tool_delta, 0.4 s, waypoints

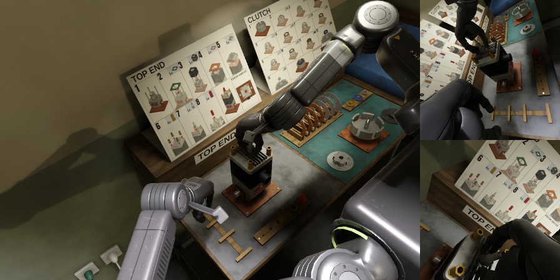R 48 702 631, 1 100 0, -65 0 76, 27, tips 15 25 124, 23 67 126, 6 68 125, -10 41 62, -22 40 57. L -81 695 420, 0 100 0, -37 0 -93, 13, tips 15 -27 124, 15 -67 125, 7 -44 74, -10 -40 66, -22 -39 59. Base. Camera 1787, -7 72 69, 100 10 0

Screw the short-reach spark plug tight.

R501499500500501406499t500501500i500500500m500500499r500500503l501500502 L500500500500500500499t500500500i500500500m499500500r500500500l500500499 B500500500
